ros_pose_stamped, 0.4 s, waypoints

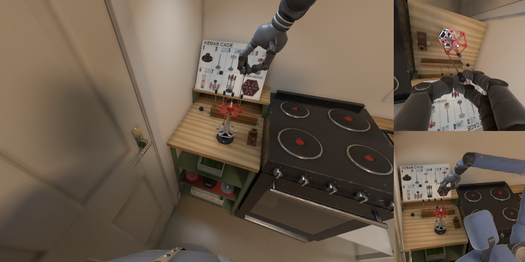R 781 -111 390, 29 31 -91, 6 94 34, 0, tips 0 -10 175, 15 16 178, -15 -1 173. Base. Camera 137 6 655, 69 11 -71, 15 -99 0
pose: {position: {x: 0.7805, y: -0.1113, z: 0.3900}, orientation: {x: 0.056, y: 0.975, z: 0.167, w: 0.137}}
gripper: {position: 0.0000}
thumb: {thumb_x: 0.0000, thumb_y: -0.0104, thumb_z: 0.1748}
index: {index_x: 0.0152, index_y: 0.0156, index_z: 0.1781}
middle: {middle_x: -0.0152, middle_y: -0.0014, middle_z: 0.1730}
base: {forward: 0.0000, left: 0.0000, turn_left: 0.000}

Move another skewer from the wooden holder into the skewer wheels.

pose: {position: {x: 0.7797, y: -0.1116, z: 0.2926}, orientation: {x: 0.056, y: 0.975, z: 0.167, w: 0.137}}
thumb: {thumb_x: 0.0000, thumb_y: 0.0147, thumb_z: 0.1607}
index: {index_x: 0.0152, index_y: -0.0153, index_z: 0.1631}
middle: {middle_x: -0.0152, middle_y: -0.0132, middle_z: 0.1666}
base: {forward: 0.0000, left: 0.0001, turn_left: 0.000}
